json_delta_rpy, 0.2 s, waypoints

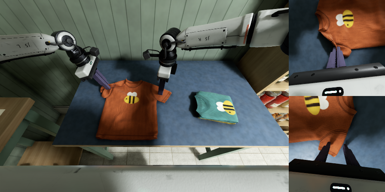R 519 -92 24, -1 0 -100, 96 -27 -1, 51. L 525 192 34, 0 -34 -94, -100 1 -1, 3. Base. Head 0 54. Camera 143 0 481, 58 0 -81, 0 -100 0

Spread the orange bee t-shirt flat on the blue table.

{"right": {"position": {"x": 0.0, "y": 0.0, "z": -4.0}, "rotation": {"roll": 0.0, "pitch": -0.1, "yaw": 0.0}}, "left": {"position": {"x": 0.1, "y": 0.1, "z": -0.1}, "grip": 0.00}}
